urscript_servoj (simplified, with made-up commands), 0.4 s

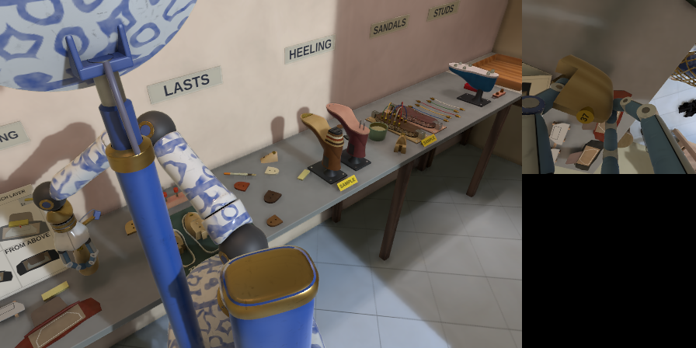R joints -26 48 48 93 -40 58 -108, 319 431 127, -1 0 -100, -96 -26 1, 42, tips 0 -68 146, 7 8 146, -5 7 145. Torso joints 536. Base. Camera -478 81 922, 78 -19 -59, -27 -96 -5
servoj([-0.4624, 0.8320, 0.8430, 1.6206, -0.6948, 1.0203, -1.8828])
rq_move(180)
set_thumb([0.000, -0.068, 0.146])
set_index([0.007, 0.008, 0.146])
set_middle([-0.005, 0.007, 0.145])
set_torso([0.536])
set_base([0.000, 0.000, 0.0000])

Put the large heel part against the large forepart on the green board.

servoj([-0.4594, 0.8203, 0.8502, 1.6154, -0.6858, 1.0350, -1.8888])
rq_move(175)
set_thumb([0.000, -0.042, 0.148])
set_index([-0.021, -0.011, 0.121])
set_middle([0.021, -0.013, 0.121])
